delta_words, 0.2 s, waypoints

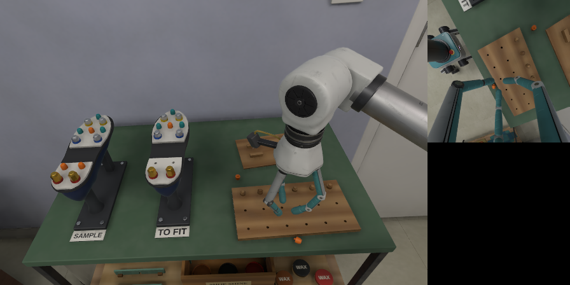R 126 496 328, -1 100 1, 81 1 58, 24, tips 0 -18 200, 16 9 199, -16 9 200. Base. Camera 590, -4 67 74, 100 6 0

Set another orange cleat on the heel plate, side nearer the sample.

R right 29 down 39 near 24 tipnear 1 ccw 1 open 1t500500500i500500500m499501500 B500500500
